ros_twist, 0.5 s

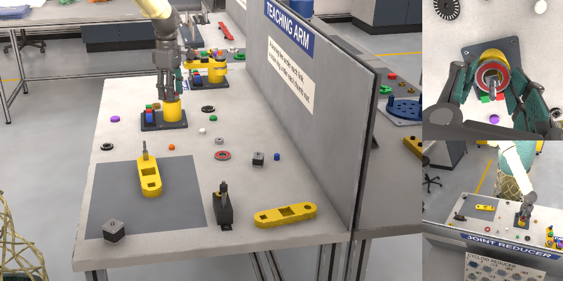R 721 193 102, 0 0 -100, -47 -88 0, 52. Base. Camera 699 -1199 652, 9 88 -47, 99 -12 -2

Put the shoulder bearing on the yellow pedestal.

twist: {linear: {x: 0.001, y: 0.001, z: -0.021}, angular: {x: 0.00, y: 0.00, z: 0.00}}
gripper: {position: 0.044}
cmd_vel: {linear: {x: 0.000, y: 0.000}, angular: {z: 0.000}}
